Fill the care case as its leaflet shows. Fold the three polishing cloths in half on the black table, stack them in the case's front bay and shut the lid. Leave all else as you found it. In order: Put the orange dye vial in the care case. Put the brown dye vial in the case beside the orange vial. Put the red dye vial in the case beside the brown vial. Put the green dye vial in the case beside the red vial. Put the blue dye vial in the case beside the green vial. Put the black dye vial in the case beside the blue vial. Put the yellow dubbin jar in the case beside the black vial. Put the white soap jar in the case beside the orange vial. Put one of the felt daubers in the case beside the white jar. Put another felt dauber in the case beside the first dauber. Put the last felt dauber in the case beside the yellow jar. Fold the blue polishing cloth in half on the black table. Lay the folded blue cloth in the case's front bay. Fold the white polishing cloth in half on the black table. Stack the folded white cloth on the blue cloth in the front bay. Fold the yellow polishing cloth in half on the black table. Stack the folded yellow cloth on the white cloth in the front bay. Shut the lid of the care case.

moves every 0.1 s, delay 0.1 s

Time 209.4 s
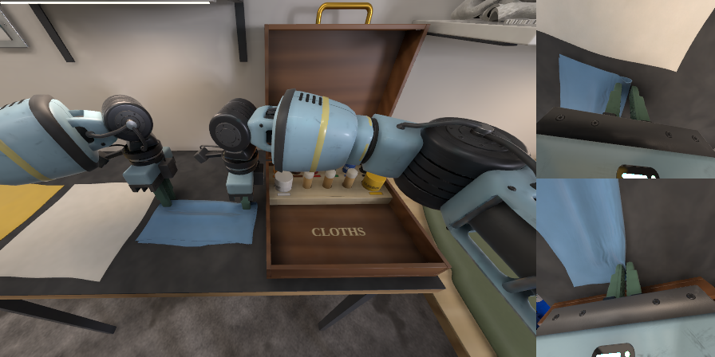C543 R487589323500600501500499600006e559536297 L435589326501600491499509600015e380538277 E500543

L499504493
L499504494499500500495
L499504495498500500495
hold
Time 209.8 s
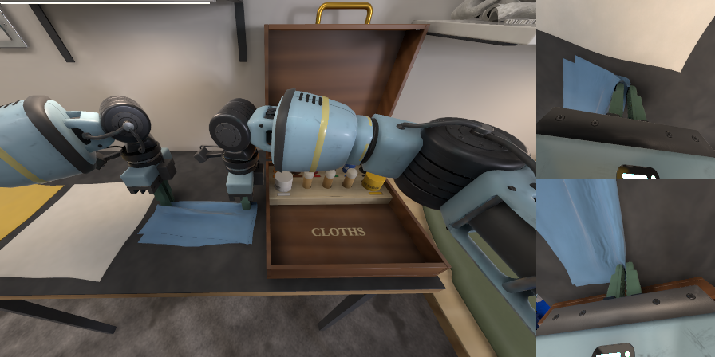C543 R486589323500600501500499600006e559536297 L435589324501600492499508600008e379538276 E500543

hold
L498504498
L498503498
R501501499 L498502497
R501500499 L498501498
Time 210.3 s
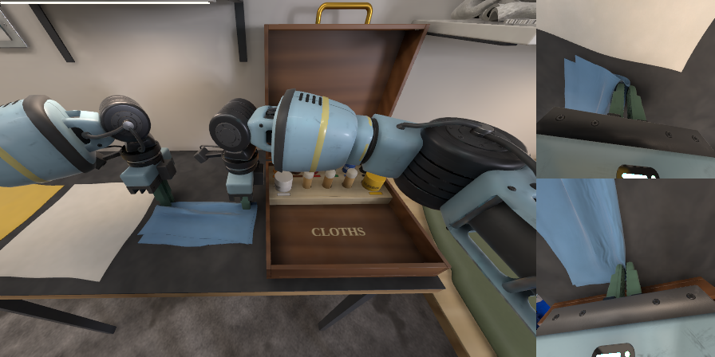C543 R487589323500600501500499600005e559536297 L435588324501600491499509600006e379538276 E500543

R500499499 L498500499
R500498500 L498500500
R500496500e499494500 L498497500
R501493499 L499494499e499495499
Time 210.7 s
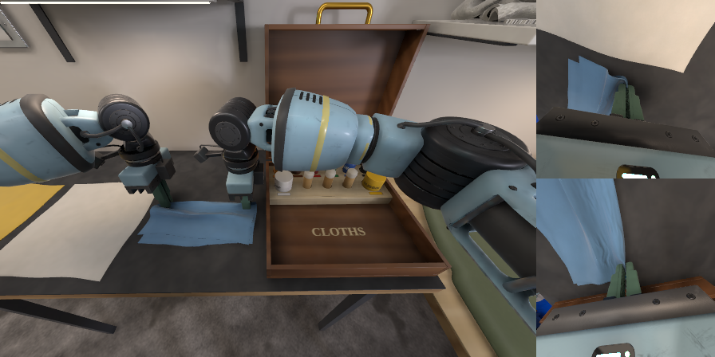C543 R487587322500600500500500600005e559535297 L435587323501599490499510599003e379538276 E500543

R501490498500500500495 L500490497e499490498
R500488498 L500488496e499491498
R500493499 L499493498e499498499
L499499499e500500500
